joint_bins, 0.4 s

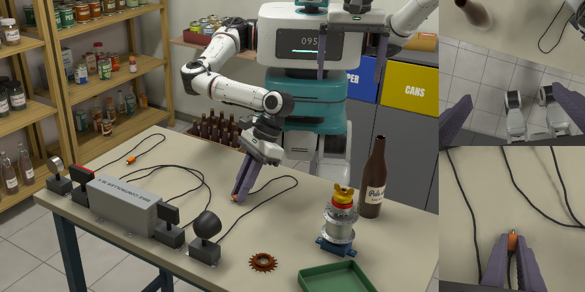R joints 81 16 -81 74 -124 101 -73, 596 -157 16, 26 -34 -90, -80 -60 0, 14. L joints 139 21 -111 81 -45 97 -125, 429 98 292, 0 0 -100, 0 -100 0, 128. Torso joints 242. Base. Camera 1623 -31 735, -86 -15 -49, -16 99 -1

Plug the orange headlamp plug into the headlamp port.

138 131 132 131 135 137 123 0 128 128 128 128 128 128 128 255 128 128 128 128
